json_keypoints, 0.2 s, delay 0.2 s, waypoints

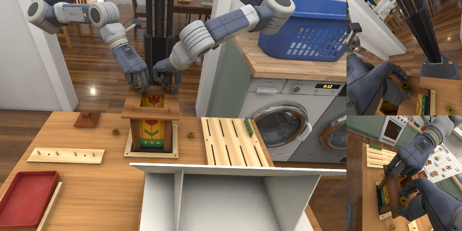R 392 -52 188, 0 1 -100, 67 75 0, 29, tips 15 25 124, 24 69 125, 6 69 125, -10 40 64, -21 39 58. L 394 58 188, 0 0 -100, 79 61 0, 29, tips 15 -25 124, 24 -69 125, 6 -69 125, -10 -40 64, -22 -40 58. Base. Camera 973 46 577, -74 4 -67, 0 100 6
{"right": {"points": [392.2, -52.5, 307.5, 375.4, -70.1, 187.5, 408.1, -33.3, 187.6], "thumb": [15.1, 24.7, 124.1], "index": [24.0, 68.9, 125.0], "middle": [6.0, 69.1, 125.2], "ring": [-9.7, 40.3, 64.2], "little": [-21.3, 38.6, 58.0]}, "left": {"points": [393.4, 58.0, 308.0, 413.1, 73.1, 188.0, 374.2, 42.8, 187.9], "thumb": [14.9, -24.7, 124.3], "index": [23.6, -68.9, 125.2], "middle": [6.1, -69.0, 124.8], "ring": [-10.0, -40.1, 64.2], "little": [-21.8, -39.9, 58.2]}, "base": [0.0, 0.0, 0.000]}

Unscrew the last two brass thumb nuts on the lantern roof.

{"right": {"points": [391.5, -51.4, 307.5, 371.0, -53.0, 187.5, 412.5, -50.4, 187.6], "thumb": [15.1, 25.5, 124.2], "index": [24.0, 62.8, 125.0], "middle": [6.2, 62.6, 125.0], "ring": [-9.8, 40.2, 65.8], "little": [-21.3, 39.5, 60.0]}, "left": {"points": [392.6, 58.6, 307.4, 406.7, 57.2, 187.5, 379.9, 60.1, 187.3], "thumb": [15.1, -32.5, 123.5], "index": [23.6, -65.6, 125.2], "middle": [6.3, -65.3, 124.8], "ring": [-10.0, -40.1, 65.7], "little": [-21.6, -39.3, 59.6]}, "base": [0.5, 0.8, 0.000]}
